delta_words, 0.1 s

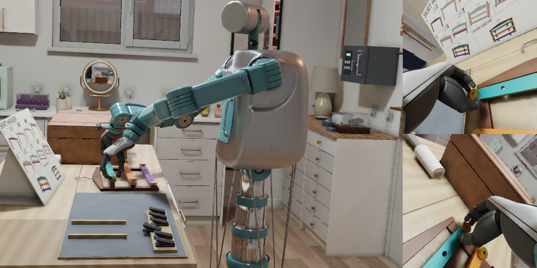R -369 470 2270, 0 100 0, -44 0 90, 29, tips 15 25 124, 24 69 125, 7 68 126. L -295 470 1960, -1 100 -1, 79 1 62, 29, tips 15 -25 125, 24 -68 126, 6 -69 125. Base. Camera 530, 1 15 99, 100 -5 0

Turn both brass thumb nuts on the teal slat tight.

R right 0 close 5t500506499i500498500m500497499 L close 5t500497500i500502500m500502499 B500500500
